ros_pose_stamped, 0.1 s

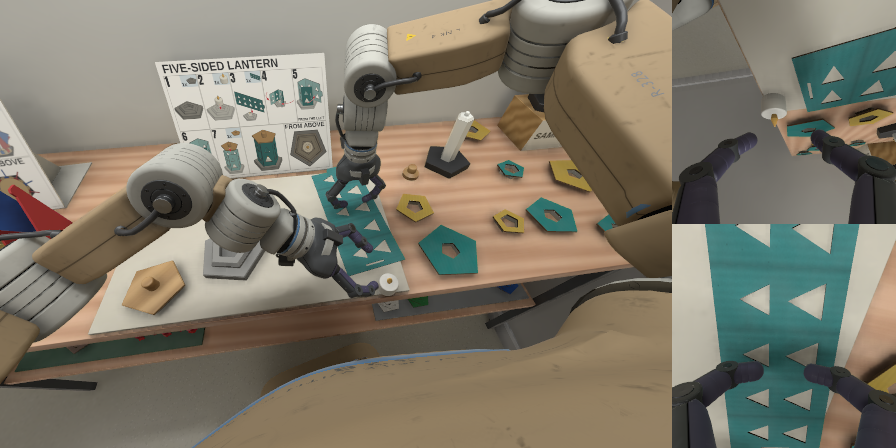R 437 -199 33, 0 0 -100, -4 -100 0, 36, tips 0 -27 130, 0 26 130. L 256 -147 87, -18 -70 -69, 95 -30 4, 54, tips 0 35 146, 0 -35 146. Base. Head -20 54. Camera 93 -26 482, 55 -20 -81, -34 -94 0
right_pose: {position: {x: 0.4374, y: -0.1992, z: 0.0333}, orientation: {x: -1.000, y: 0.020, z: 0.000, w: 0.002}}
right_gripper: {position: 0.0355}
right_thumb: {thumb_x: 0.0000, thumb_y: -0.0265, thumb_z: 0.1302}
right_index: {index_x: 0.0000, index_y: 0.0256, index_z: 0.1305}
left_pose: {position: {x: 0.2556, y: -0.1473, z: 0.0873}, orientation: {x: 0.746, y: 0.539, z: -0.302, w: 0.248}}
left_gripper: {position: 0.0537}
left_thumb: {thumb_x: 0.0000, thumb_y: 0.0353, thumb_z: 0.1457}
left_index: {index_x: 0.0000, index_y: -0.0350, index_z: 0.1464}
base: {forward: 0.0000, left: 0.0000, turn_left: 0.000}
head: {pan: -0.348, tilt: 0.942}

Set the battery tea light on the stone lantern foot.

right_pose: {position: {x: 0.4373, y: -0.1994, z: 0.0333}, orientation: {x: -1.000, y: 0.021, z: 0.000, w: 0.002}}
right_gripper: {position: 0.0358}
right_thumb: {thumb_x: 0.0000, thumb_y: -0.0272, thumb_z: 0.1300}
right_index: {index_x: 0.0000, index_y: 0.0266, index_z: 0.1303}
left_pose: {position: {x: 0.2415, y: -0.1566, z: 0.0783}, orientation: {x: 0.745, y: 0.558, z: -0.290, w: 0.222}}
left_gripper: {position: 0.0541}
left_thumb: {thumb_x: 0.0000, thumb_y: 0.0355, thumb_z: 0.1458}
left_index: {index_x: 0.0000, index_y: -0.0353, index_z: 0.1459}
base: {forward: 0.0002, left: 0.0000, turn_left: 0.000}
